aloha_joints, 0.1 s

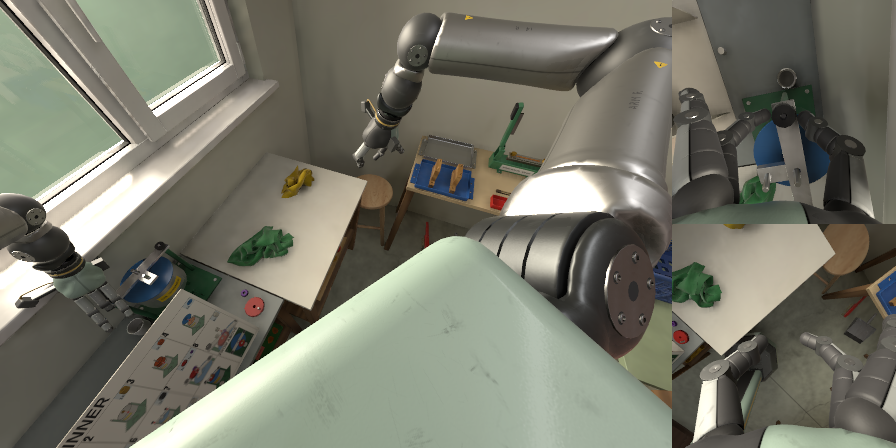R joints 127 73 -124 117 -76 0 -138, 500 -405 391, 25 0 -97, -1 -100 0, 37, tips 0 -28 145, 23 102 129, 0 26 146, -23 102 129. L joints 91 33 -121 62 -76 6 -41, 591 401 215, -12 24 -96, 94 34 -4, 31, tips 0 25 145, 23 -93 137, 0 -23 146, -23 -93 137. Torso joints 846. Base. Camera 116 -40 840, 46 -30 -84, -54 -84 0
[1.588, 0.578, -2.105, 1.087, -1.333, 0.103, -0.709, 0.24, 0.000, 0.025, 0.145, 0.023, -0.093, 0.137, 0.000, -0.023, 0.146, -0.023, -0.093, 0.137, 2.210, 1.274, -2.156, 2.035, -1.328, -0.006, -2.402, 0.29, 0.000, -0.028, 0.145, 0.023, 0.102, 0.129, 0.000, 0.026, 0.146, -0.023, 0.102, 0.129, 0.846, 0.000, 0.000, 0.000]

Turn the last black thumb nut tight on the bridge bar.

[1.585, 0.576, -2.102, 1.077, -1.340, 0.109, -0.699, 0.25, 0.000, 0.025, 0.145, 0.023, -0.102, 0.129, 0.000, -0.023, 0.147, -0.023, -0.097, 0.134, 2.211, 1.275, -2.156, 2.036, -1.328, -0.005, -2.402, 0.29, 0.000, -0.028, 0.145, 0.023, 0.102, 0.129, 0.000, 0.027, 0.146, -0.023, 0.102, 0.130, 0.846, 0.000, 0.000, 0.000]
